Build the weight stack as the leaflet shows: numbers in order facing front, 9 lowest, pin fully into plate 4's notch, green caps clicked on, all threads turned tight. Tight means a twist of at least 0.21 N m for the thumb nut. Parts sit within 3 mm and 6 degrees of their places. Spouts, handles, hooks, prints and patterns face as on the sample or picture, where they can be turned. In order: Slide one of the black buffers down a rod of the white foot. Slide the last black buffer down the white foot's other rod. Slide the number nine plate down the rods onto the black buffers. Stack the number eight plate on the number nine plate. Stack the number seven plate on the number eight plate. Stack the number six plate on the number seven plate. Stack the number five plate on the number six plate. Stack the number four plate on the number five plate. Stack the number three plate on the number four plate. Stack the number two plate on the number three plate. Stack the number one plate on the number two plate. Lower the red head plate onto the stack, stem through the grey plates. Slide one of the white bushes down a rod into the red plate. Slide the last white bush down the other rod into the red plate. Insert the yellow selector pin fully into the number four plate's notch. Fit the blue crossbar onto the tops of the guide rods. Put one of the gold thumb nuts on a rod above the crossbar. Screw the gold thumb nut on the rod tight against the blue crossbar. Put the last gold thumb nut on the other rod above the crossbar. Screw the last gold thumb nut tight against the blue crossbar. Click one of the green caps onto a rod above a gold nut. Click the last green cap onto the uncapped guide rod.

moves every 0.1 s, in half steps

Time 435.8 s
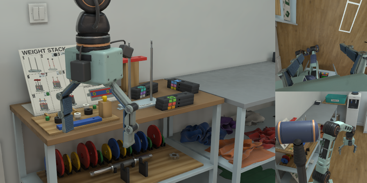C516 R479575416501600500585499448138e400469399

hold
R500496500
R500484500e500484500
R500468500e500468500
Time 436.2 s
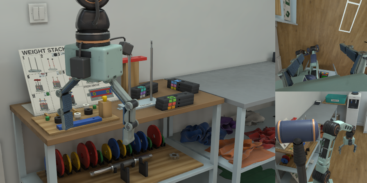C516 R479572416501600500585499448138e399467399

R500458500e500460500
R500450500e497458500
R500452500e499458499
R500458500e500458500
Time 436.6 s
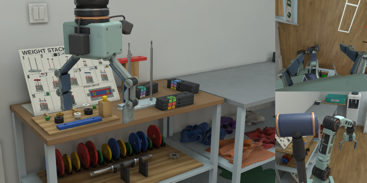C516 R479561416501600500585499448138e399458399

R500460500e501458501
R500460500e501458501
R500458500e500458500
R500460500e500458500
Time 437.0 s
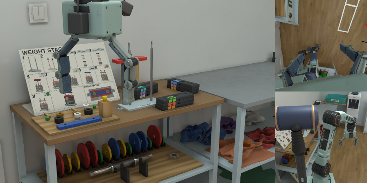C516 R479552416501600500585499448138e399449399

R500460500e500458500
R500468500e503460500
R500480500e506470500
hold
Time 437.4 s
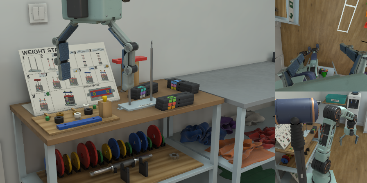C516 R479546416501600500585499448138e400440399

hold
hold
hold
hold
hold
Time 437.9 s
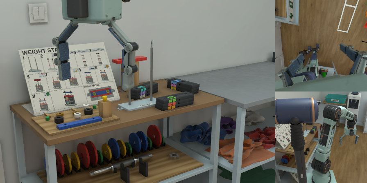C516 R479546416501600500585499448138e400440399

R500500500 B501499501
B503497502
B504495503
B505493505
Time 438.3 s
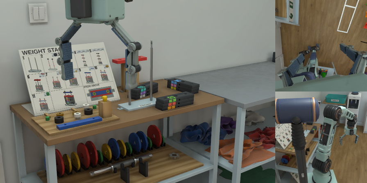C516 R480546417501600500586499448138e401440400

B506492506
B508491507
B509489508
B510487509
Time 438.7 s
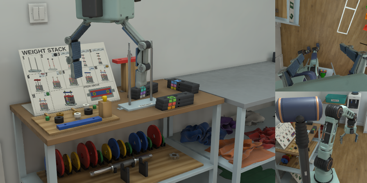C516 R485546420501600500587499450138e406440401

B512486511
B513485512
B514483513
B516481513
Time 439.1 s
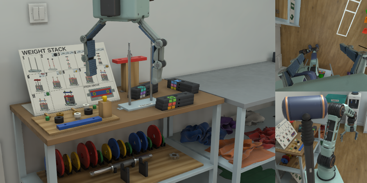C516 R493546426501600500589499454138e414440404

B517480514
B518479516
B519478517
B520476518
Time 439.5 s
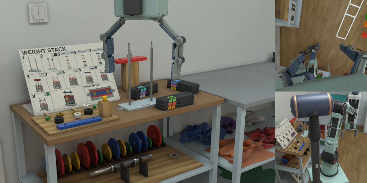C516 R503546434501600500591499458138e425440408

B522474519
B523473520
B524472521
B524471522
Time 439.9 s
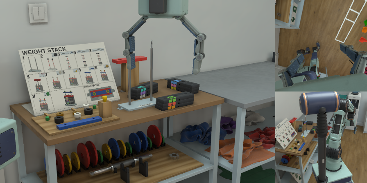C516 R515546446501600500593499464138e439440414

B525470522
B527469523
B528468524
B528467525
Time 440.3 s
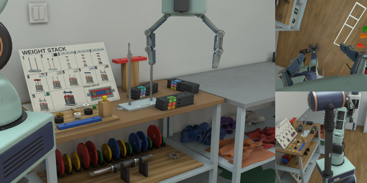C516 R528546459501600500596499471138e454440422

B528466525
B530465526
B531465527
B531464527
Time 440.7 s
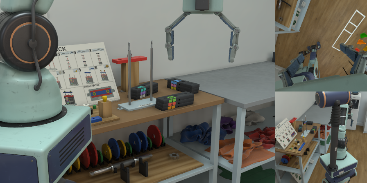C516 R542546476501600500598499478138e470440433

B531463527
B532462528
B533462529
B533462529
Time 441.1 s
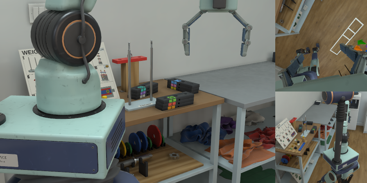C516 R555546494501600500599499487138e487440445

B533462529
B534461529
B534461529
B534461530
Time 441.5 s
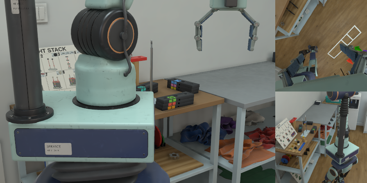C516 R567546515501600500600499496138e504440460

B534461530
B534460530
B534460529
B534460530
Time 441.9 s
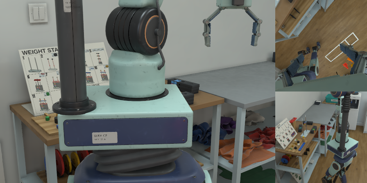C516 R577546537501600500600499505138e519440476

B534460530
B534460530
B534461529
B534462529
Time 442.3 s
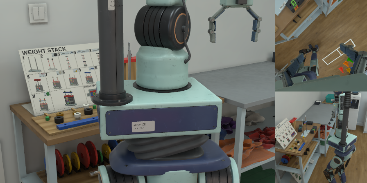C516 R585547560501600500599499514138e533440494

B533462529
B533461529
B532462528
B532463528
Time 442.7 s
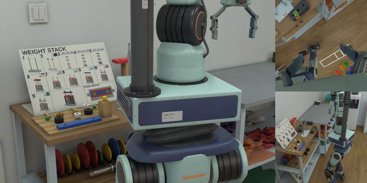C516 R590546582501600500597499523138e544440512

B532463528
B531464527
B530465526
B530466526
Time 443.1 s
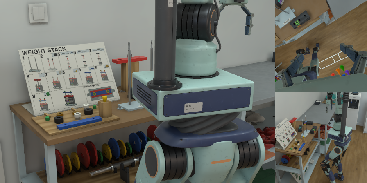C516 R594546604501600500595499531138e554440531

B529466525
B528467524
B527468524
B527469524
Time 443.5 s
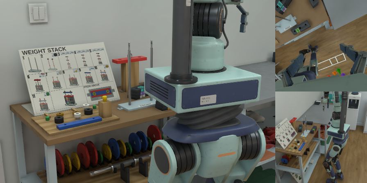C516 R595546624501600500593499538138e561440548

B525471522
B524471521
B523472520
B523473520
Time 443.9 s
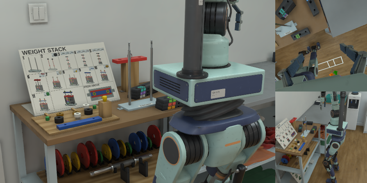C516 R596546641501600500590499544138e566440563

B522475519
B520476518
B519477517
B518479516
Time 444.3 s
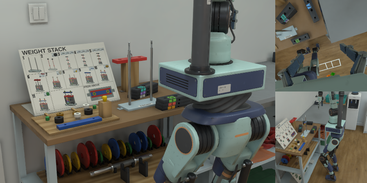C516 R595546655501600500587499549138e570440576

B517480515
B515482514
B514483513
B513484512
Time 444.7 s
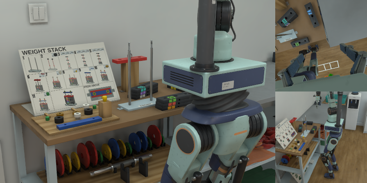C516 R593546666501600500585499552138e572440587

B512486510
B511487509
B509489508
B508491507
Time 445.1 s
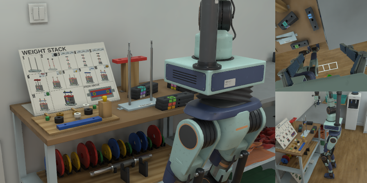C516 R593546673501600500584499555138e574440594

B506492506
B505494504
B504495503
B503497502
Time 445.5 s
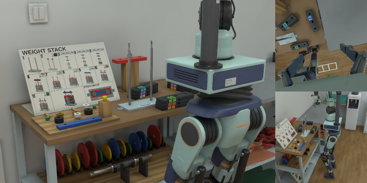C516 R592546676501600500583499556138e574440597

hold
hold
R473504498501504499460
R442508496501508499460
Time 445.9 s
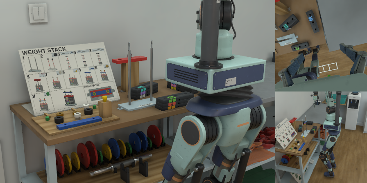C516 R588547676501600501584499554134e574440597

R415512491501512499460
R401516491503516497460
R396520491504518499460
R393520490504518499460
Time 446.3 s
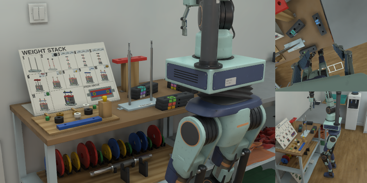C516 R566551675503600504590496543098e568439595

R393520488504520499460
R394520486504520499460
R397522486506520500460
R396522485506520500500
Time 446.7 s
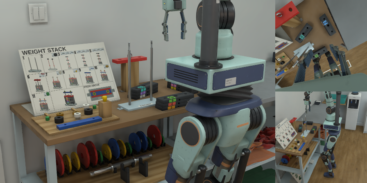C516 R543555672505600507596493529066e562439595

R396522485506520500500
R397522484508520500500
R397524481508520500500
R399524477508520500500
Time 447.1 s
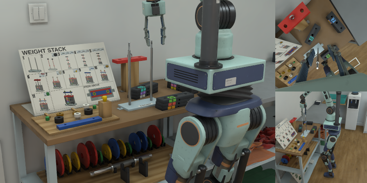C516 R520561668507599512599491514056e554441597

R399526477510520502500
R399528471510522502500
R401530467510522502500
R402532465511520500500
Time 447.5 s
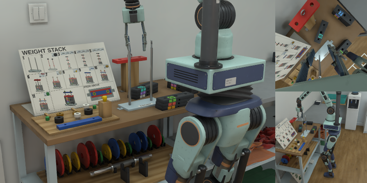C516 R498567661509598518600491497056e543445599

R408534460513520502500
R411534454513520502500
R413538447514520501500
R417540446514518501500
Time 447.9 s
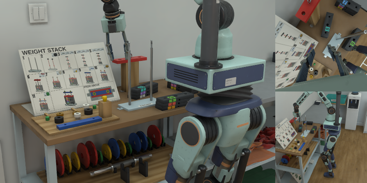C516 R478575651513596526598492482056e527450596

R424544439514518501500
R430546434516518499500
R435550430517518501500e428542458
R440552427517516501500
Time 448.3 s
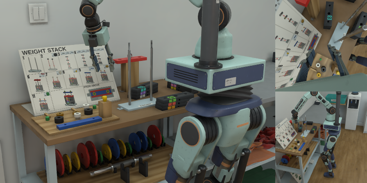C516 R462586636517592535594495468056e511459588

R447554426516516499500
R452554422514516498500
R456556421514514498500
R462558421514514498500
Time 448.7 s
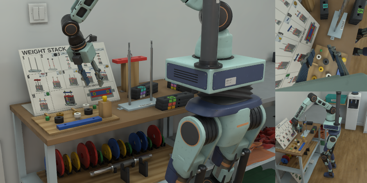C516 R452598619523587543590497456056e496471576

R465560418514514498500
R467558421514514498500
R477546437510510499500
R486534456506506500500
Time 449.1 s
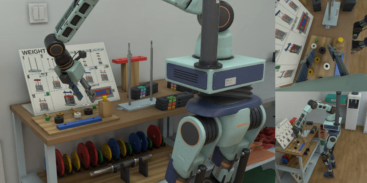C516 R446609603529582549586500448056e487487563

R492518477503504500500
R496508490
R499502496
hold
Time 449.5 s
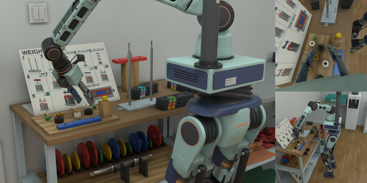C516 R445611601530582549585501447056e485491561

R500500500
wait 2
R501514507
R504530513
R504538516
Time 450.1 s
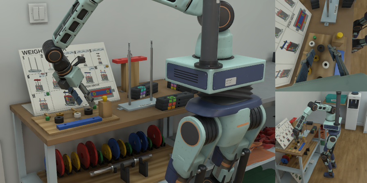C516 R445614602530582549585500447056e485493562

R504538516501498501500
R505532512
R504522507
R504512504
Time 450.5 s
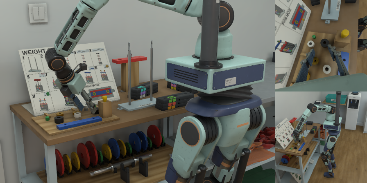C516 R446621605529582550585501448056e483497562

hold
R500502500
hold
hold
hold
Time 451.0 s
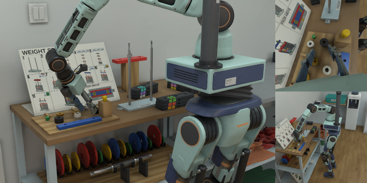C516 R447621605529582549585501448056e483497562

R489476491500498500500e506486503
R477456478500492500500
R460452458499480501500
R447464443500470500500
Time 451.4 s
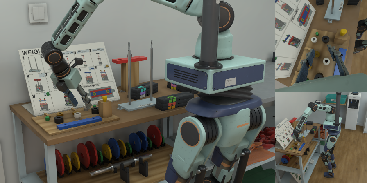C516 R440613598523582552590502457056e485493560

R442480434500464500500
R443494433500462500500
R444498434501462499500
R444498434501464499500
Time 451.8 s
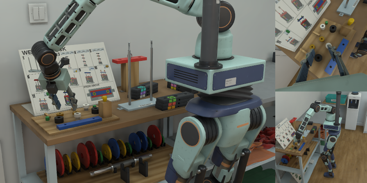C516 R427611584509582557599501484056e486494551

R455498443500472500500
R473498459499482501500
R485498475499490501500
R492500488501494501500
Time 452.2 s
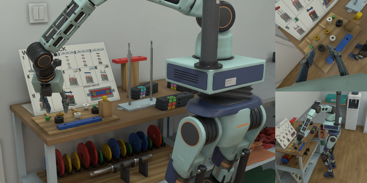C516 R422611576501582557600501496056e486495546

hold
R500500500
hold
hold
hold
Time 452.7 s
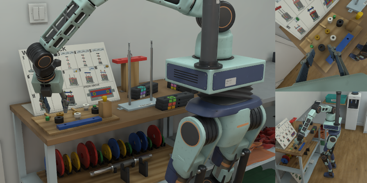C516 R422611575501581558600501497056e486495546

R500516506
R501530513
R502538517
R501538516
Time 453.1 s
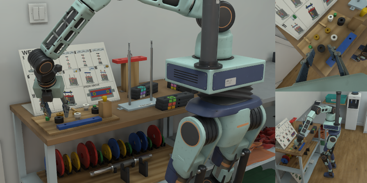C516 R422617578501581558600501497056e485499546

R499532514
R500522511
R500512506e495506513
Re497500514
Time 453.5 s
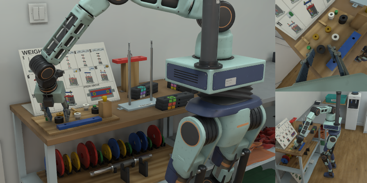C516 R422621580501581558600501497056e483503548

hold
hold
R500500500499500499460
R500500500499500499460
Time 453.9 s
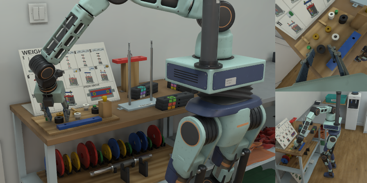C516 R422621580501582558600501497054e483502549

R500500500500500500460
R501500499500500500460
R500500500500500500461
hold
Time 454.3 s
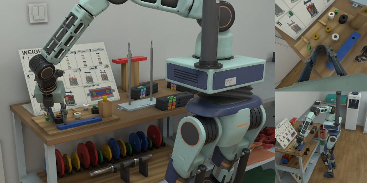C516 R422621580501582558600501497035e483502549

R501496501
R507474507
R515450516500502500500
R527428529500506500500
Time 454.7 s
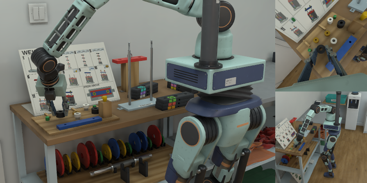C516 R424614582501582557600501496035e485497550

R541418541500508500500
R548414546501510499500
R551416546501510499500
R552418547500512497500
